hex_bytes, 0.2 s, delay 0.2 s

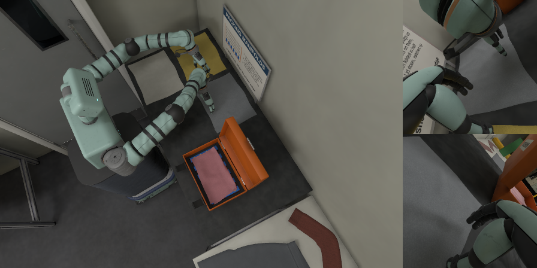R -44 1276 614, 0 100 0, 43 0 -90, 59, tips 12 4 105, 18 75 105, 3 76 105. L -86 1191 802, 0 100 0, -78 0 62, 59, tips 12 -4 104, 18 -76 105, 3 -76 105. Base. Camera 1319, -7 94 33, 100 7 0

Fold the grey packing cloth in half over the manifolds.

8167F38758008008004238008008008008008008008008007FA80580180080D806424800800800800800800800800800800800800
